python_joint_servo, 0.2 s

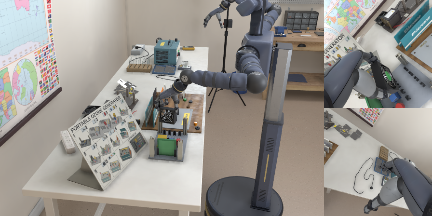R joints 41 123 -12 119 117 -69 19, 361 -411 441, 0 0 -100, 100 0 0, 96, tips 15 -12 123, 21 106 124, 4 106 125, -13 107 122, -28 104 102. L joints 88 106 -91 114 87 -50 5, 410 499 194, 0 -1 -100, -100 8 0, 75, tips 15 -2 125, 23 -92 126, 6 -92 126, -10 -43 56, -22 -42 51. Torso joints 820. Base. Camera -45 1949 909, 29 -86 -42, -95 -32 0
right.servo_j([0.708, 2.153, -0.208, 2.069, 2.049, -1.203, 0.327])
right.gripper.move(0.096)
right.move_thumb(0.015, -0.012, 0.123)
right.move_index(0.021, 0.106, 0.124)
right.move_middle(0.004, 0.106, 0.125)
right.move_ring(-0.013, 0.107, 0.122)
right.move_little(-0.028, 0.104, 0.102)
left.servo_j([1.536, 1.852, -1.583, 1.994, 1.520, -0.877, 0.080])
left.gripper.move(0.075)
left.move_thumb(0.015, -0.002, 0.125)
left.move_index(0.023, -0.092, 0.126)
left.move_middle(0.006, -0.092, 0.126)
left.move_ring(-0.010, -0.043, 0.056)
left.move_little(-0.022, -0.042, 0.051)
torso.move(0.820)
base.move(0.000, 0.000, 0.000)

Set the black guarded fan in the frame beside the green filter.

left.servo_j([1.523, 1.903, -1.622, 1.909, 1.536, -0.826, 0.041])
left.gripper.move(0.060)
left.move_thumb(0.016, -0.022, 0.125)
left.move_index(0.023, -0.082, 0.126)
left.move_middle(0.006, -0.080, 0.125)
